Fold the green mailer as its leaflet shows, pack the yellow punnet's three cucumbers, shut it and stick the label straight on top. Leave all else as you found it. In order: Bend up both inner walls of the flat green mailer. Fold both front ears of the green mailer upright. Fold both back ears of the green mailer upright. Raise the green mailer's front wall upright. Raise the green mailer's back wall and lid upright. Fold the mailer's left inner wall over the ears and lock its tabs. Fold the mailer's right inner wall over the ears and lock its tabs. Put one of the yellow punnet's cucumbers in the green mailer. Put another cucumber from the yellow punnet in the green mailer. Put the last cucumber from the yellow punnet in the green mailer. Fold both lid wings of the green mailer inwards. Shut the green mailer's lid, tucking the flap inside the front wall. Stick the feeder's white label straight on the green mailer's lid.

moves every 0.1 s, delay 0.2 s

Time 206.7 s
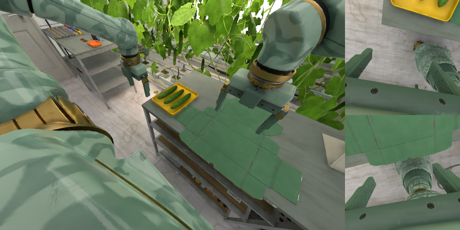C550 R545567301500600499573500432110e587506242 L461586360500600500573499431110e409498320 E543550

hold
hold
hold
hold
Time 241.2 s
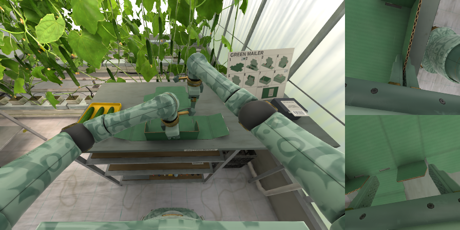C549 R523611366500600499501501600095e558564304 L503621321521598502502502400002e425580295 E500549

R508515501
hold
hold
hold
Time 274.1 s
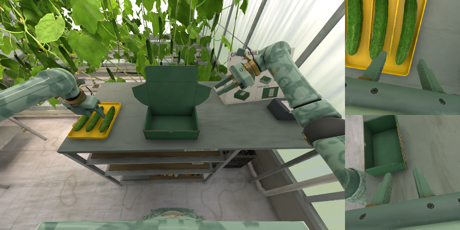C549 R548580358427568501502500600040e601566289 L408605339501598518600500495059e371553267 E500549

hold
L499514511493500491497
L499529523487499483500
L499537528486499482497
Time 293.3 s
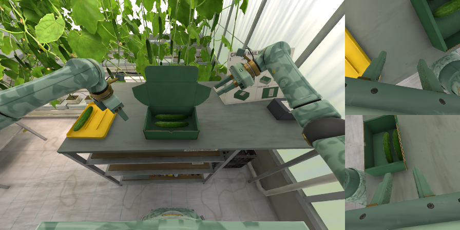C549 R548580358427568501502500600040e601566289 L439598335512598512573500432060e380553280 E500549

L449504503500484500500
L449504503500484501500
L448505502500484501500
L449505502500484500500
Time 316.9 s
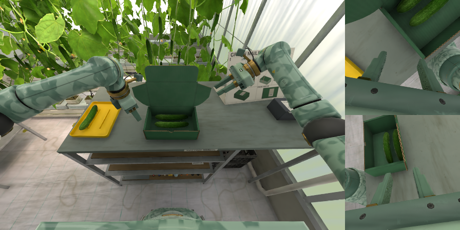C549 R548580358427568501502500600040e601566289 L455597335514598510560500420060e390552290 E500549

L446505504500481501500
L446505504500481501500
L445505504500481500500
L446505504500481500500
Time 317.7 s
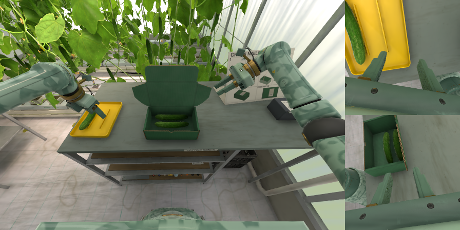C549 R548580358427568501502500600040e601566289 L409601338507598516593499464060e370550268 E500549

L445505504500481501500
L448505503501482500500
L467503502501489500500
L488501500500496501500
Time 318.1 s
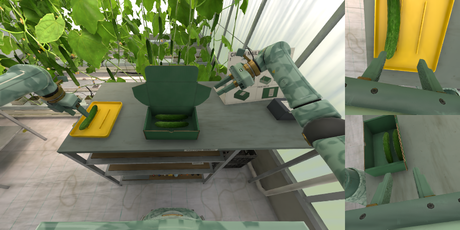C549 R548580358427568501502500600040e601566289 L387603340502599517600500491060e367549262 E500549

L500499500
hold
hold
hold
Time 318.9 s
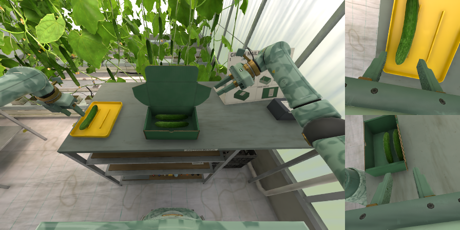C549 R548580358427568501502500600040e601566290 L382608345500599517600500498057e368550263 E500549

L502529518
L501520510501500500497
L500513506
L500509503501500501497
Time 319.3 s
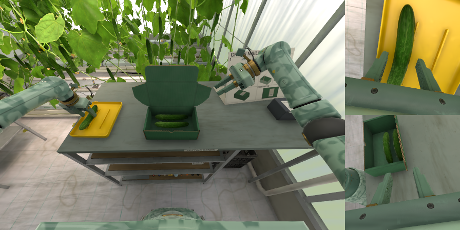C549 R548580358427568501502500600040e601566289 L383623355501599517600500498051e376558274 E500549

L500505501
L500501500500500500497
hold
hold
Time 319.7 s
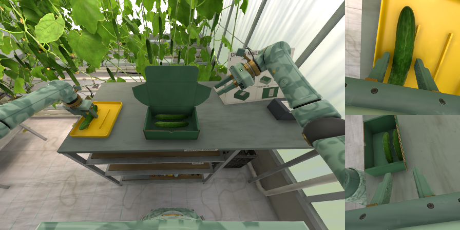C549 R548580358427568501502500600040e601566289 L383626356500598517600500498045e378560275 E500549

hold
L500499499500500500497
hold
L500499499500500500497
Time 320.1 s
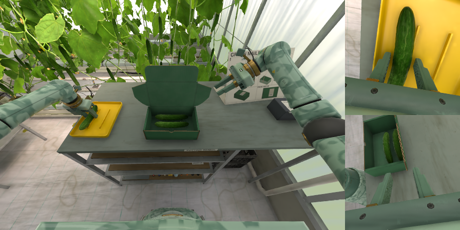C549 R548580358427568501502500600040e601566289 L383626356501599517600500498042e378560275 E500549

hold
L500499500500500500497
hold
L500500500500500500497
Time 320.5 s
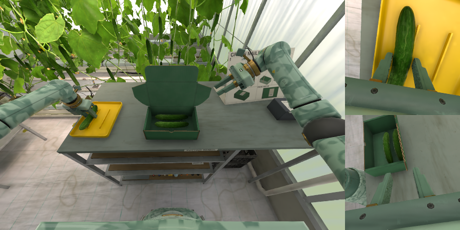C549 R548580358427568501502500600040e601566289 L383626356501599517600500498036e378560275 E500549

hold
L500500499500500500497
hold
hold
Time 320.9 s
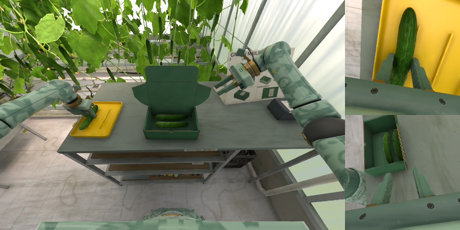C549 R548580358427568501502500600040e601566289 L383626356501599517600500498032e378560276 E500549

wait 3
L500486500
L503472499500501500500
L517465495501506500500
L533468491500512500500
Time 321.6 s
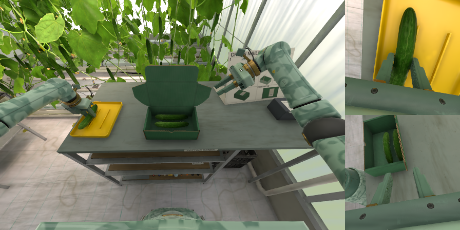C549 R548580358427568501502500600040e601566289 L383622356501599517600500498032e378559275 E500549

L543471488500517500500
L548473488500519500500
L550476486499521500500
L550478485499523500500
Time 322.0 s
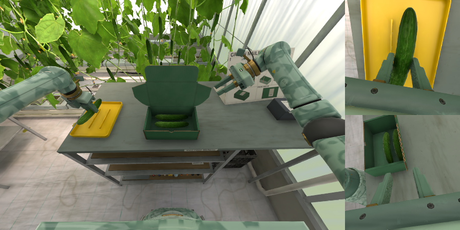C549 R548580358427568501502500600040e601566289 L396610353503598518598500479032e375555273 E500549

L550484483499526500500
L549489482499527500500
L548492482499528500500
L548492482499528499500
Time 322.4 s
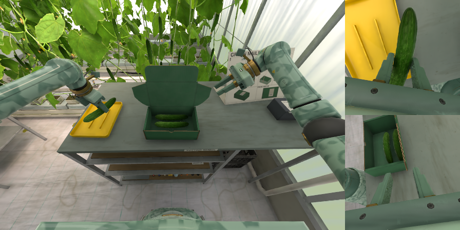C549 R548580358427568501502500600040e601566289 L417602346508598515585501448032e376553275 E500549

L548492482500528499500
L548492482500527500500
L548495484500524500500
L549497488499521500500
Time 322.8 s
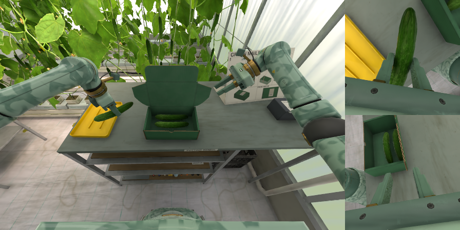C549 R548580358427568501502500600040e601566289 L436599339514598511558500419032e380553280 E500549

L551501491499518500500
L553503493500515500500
L553504494500513500500
L552504495500513499500
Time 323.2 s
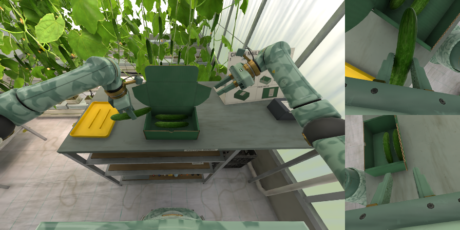C549 R548580358427568501502500600040e601566289 L458599335516599505532500405032e389554289 E500549

L552504495500513499500
L553504494501513500500
L553504494501513500500
L550504495501512500500
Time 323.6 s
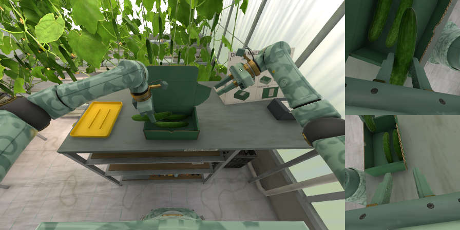C549 R548580358427568501502500600040e601566289 L480601333517599502513499401032e405557298 E500549

L531502497500508499500
hold
L500499499
hold
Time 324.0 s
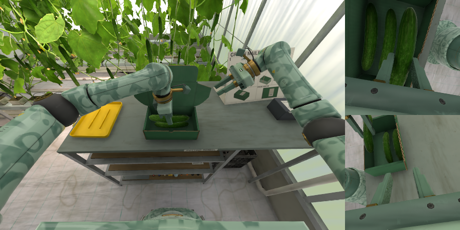C549 R548580358427568501502500600040e601566289 L496602331517599499499500400032e420558303 E500549

L500502500
L500517500
L499534500
L500544500
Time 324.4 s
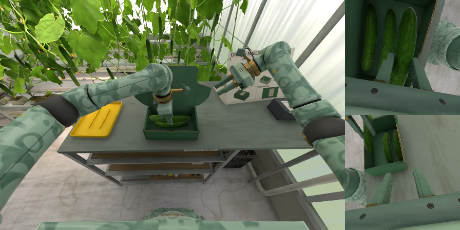C549 R548580358427568501502500600040e601566289 L496603331518598500499500400032e421558303 E500549

L500545500
L500535499
L499524499
L499512500
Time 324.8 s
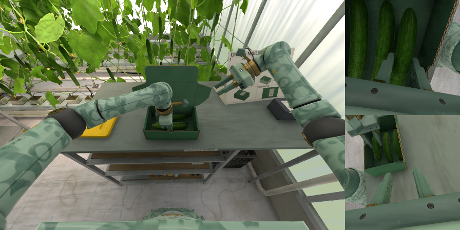C549 R548580358427568501502500600040e601566289 L496621331517598499499499400032e422568300 E500549

L500504500
hold
hold
hold
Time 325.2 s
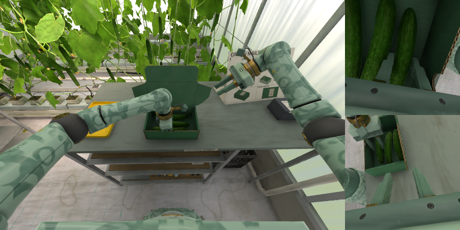C549 R548580358427568501502500600040e601566289 L496626331517598499499500400032e422572298 E500549

hold
hold
L500499500500500500508
hold
hold
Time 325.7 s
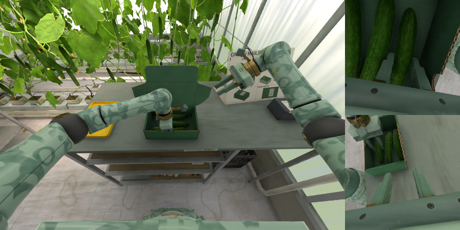C549 R548580358427568501502500600040e601566289 L496626331518598500499500400032e422572298 E500549

L500499499
L500491499
L499470499
L499451500
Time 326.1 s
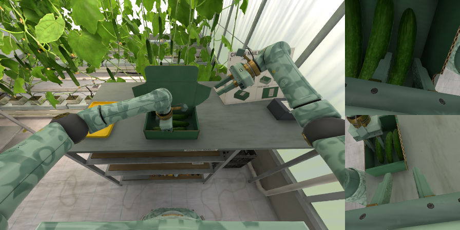C549 R548580358427568501502500600040e601566289 L496626331518598499499500400040e422572299 E500549

L499443500
L493446501500500499500
L476458505500500495500
L461468508499500491500e459494488
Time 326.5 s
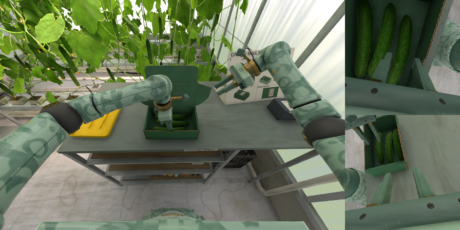C549 R548580358427568501502500600040e601566289 L496609331518598500499500400040e421562302 E500549

L452473510499500489500e454501482
L452475511499500489500
L452475511499500489500
L452475511499500489500
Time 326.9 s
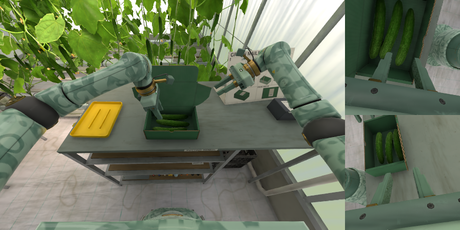C549 R548580358427568501502500600040e601566289 L483594334529596500499500400040e407557299 E500549

L451474511500500489500
L454474515500500490500
L461474524499500490500
L468475532499500491500
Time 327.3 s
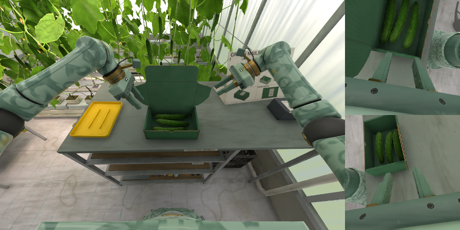C549 R548580358427568501502500600040e601566289 L462583339544590500499500400040e391555289 E500549

L477480534500500493500
L486487532500499496500
L497497528500499498500
L504503522
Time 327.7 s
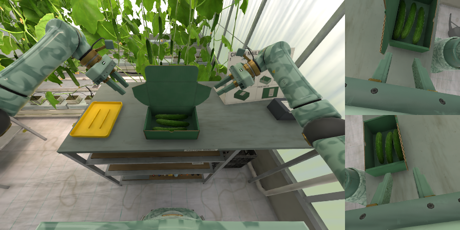C549 R548580358427568501502500600040e601566289 L448573351556583499499500400040e389551289 E500549

L505504512
L503501503501500501500
hold
L500500499
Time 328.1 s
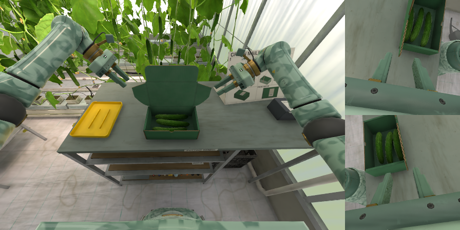C549 R548580358427568501502500600040e601566289 L448573360558582499499499400040e396550294 E500549

R496503500 L502503500
R488512502500499500500 L508510500
R480520503499499500500 L513516500
R476524504499499500500 L515520500499500500500
